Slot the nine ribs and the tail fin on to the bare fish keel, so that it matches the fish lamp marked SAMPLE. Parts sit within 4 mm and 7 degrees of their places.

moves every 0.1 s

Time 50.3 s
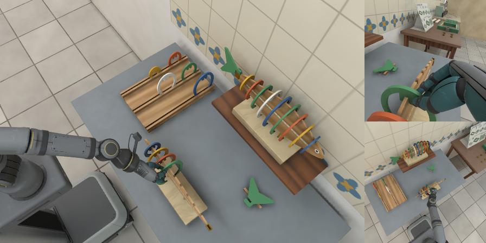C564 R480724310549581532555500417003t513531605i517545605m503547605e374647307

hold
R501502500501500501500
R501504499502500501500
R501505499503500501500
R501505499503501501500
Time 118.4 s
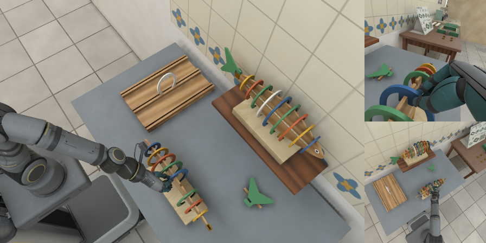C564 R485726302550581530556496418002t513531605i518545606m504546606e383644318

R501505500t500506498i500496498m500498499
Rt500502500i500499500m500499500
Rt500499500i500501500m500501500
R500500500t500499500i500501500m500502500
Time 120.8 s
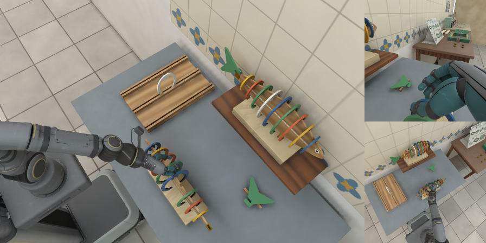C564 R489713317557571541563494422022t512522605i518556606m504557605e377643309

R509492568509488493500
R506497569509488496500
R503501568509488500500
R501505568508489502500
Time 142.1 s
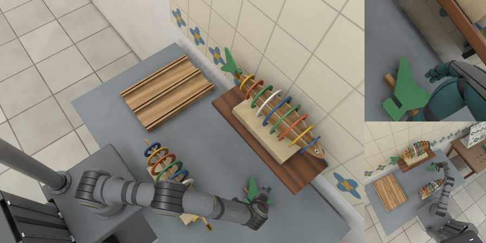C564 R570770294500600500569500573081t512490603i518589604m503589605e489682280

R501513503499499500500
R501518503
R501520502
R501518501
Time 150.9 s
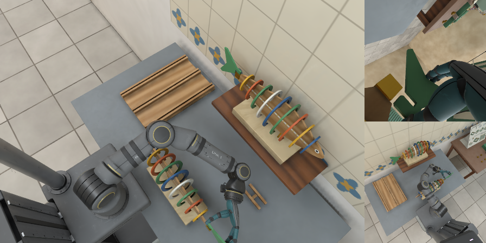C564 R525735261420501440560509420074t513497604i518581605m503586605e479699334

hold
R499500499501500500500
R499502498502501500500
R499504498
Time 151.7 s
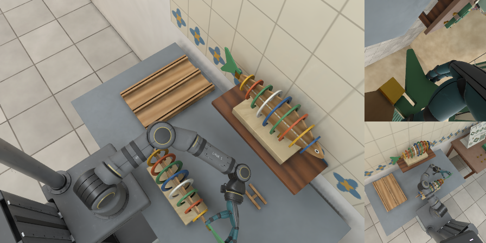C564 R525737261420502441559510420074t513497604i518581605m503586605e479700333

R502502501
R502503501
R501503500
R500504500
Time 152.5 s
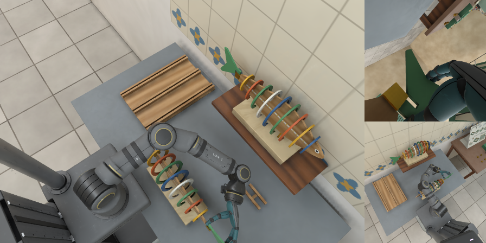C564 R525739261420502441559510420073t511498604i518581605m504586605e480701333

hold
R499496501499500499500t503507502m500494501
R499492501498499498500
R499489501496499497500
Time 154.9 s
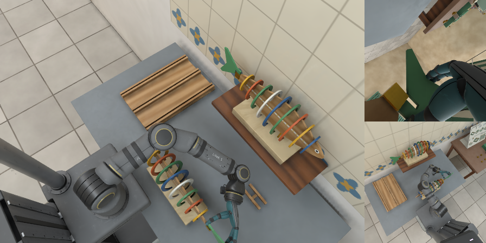C564 R525739261420499440559508420073t511498604i517581605m503586605e480702333

hold
Rt502508501i501495501m500494501
hold
hold
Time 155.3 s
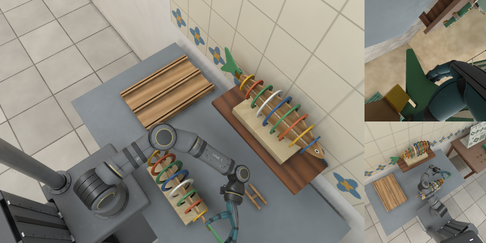C564 R525740261420499440559508420073t513497604i518581605m504586605e480703333

R500503500501500501500
R500506500
R500506500
Rt500506501i500496501m499496500
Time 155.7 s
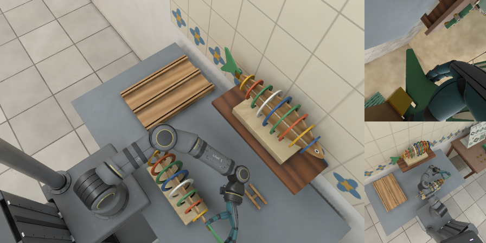C564 R525741261420499440559509420073t513497604i518581605m504586605e480703333

Rt500502500i500499500m500499500
R500500500t500499500i500501500m500501500
Rt501499500i500501500m500501500
Rt501498500i500502500m500502500
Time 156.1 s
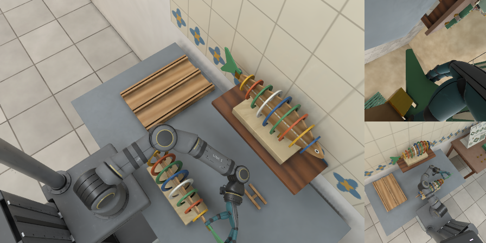C564 R525741261420499440559509420076t512496604i518583605m504588605e480703332

Rt501497500i500502500m500502500
Rt501495500i500503500
Rt501495499
Rt502496499
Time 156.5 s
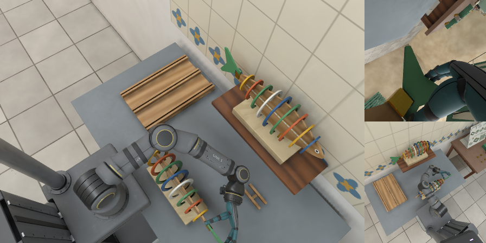C564 R525741260420499440559509420081t511493604i518586605m504589605e480703332

Rt503497499
hold
R500499500
R501498499t503497499
Rt505497499
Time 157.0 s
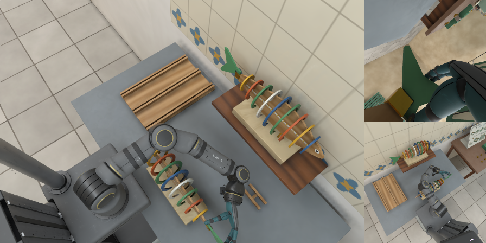C564 R525741260420499440559509420081t512492604i518586605m504589605e480703332

R501497499
R500498500t504498500
Rt504499500
hold
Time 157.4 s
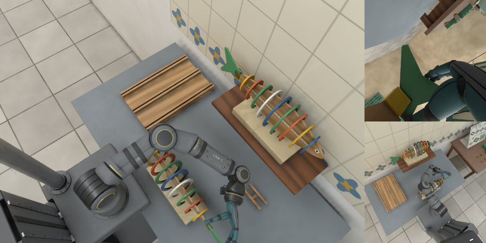C564 R525740260420499440559509420081t515491604i518586605m504589605e480703332

Rt501500500
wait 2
R507500505t500500499
R514499511
R521497515
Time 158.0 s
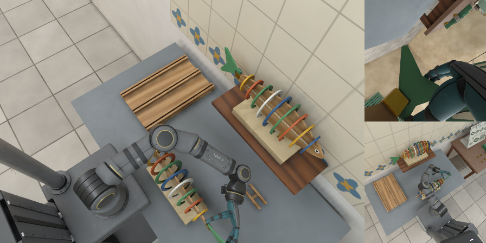C564 R527740262420499440559509420081t515491603i518586605m504589605e481703332

R523490516t500500501
R522475516t498500501i500502500
R519460514t499500501
R515451511t498501500m500498500
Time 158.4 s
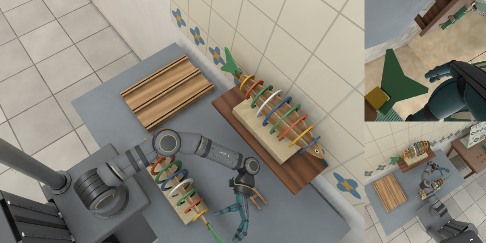C564 R534734267420499440559509420081t514491604i518588605m504589605e483703328

R512450508i500499500
R506459504
R501470501
R498483499
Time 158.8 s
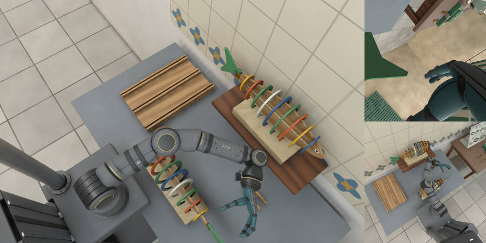C564 R537720269420499440559509420081t513492604i518587605m504588605e483697327

hold
hold
hold
hold
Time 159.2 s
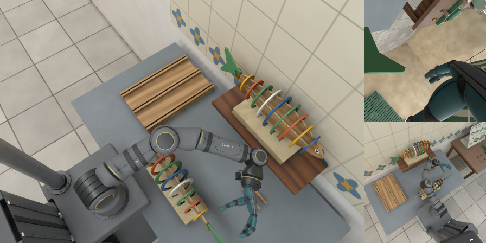C564 R536718269420499440559509420081t513492604i518587605m504588605e483696328

hold
hold
hold
hold
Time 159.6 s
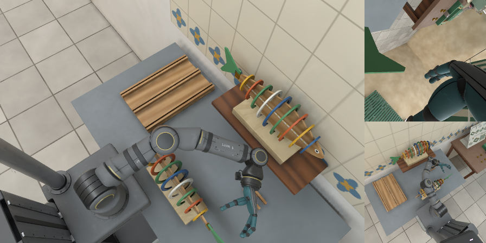C564 R536718269420499440559509420081t513492604i518587605m504588605e483696328

hold
hold
hold
hold
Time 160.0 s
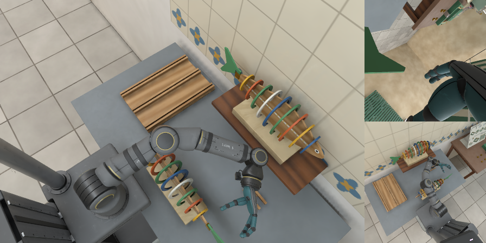C564 R536718269420499440559509420081t513492604i518587605m504588605e483696328

done
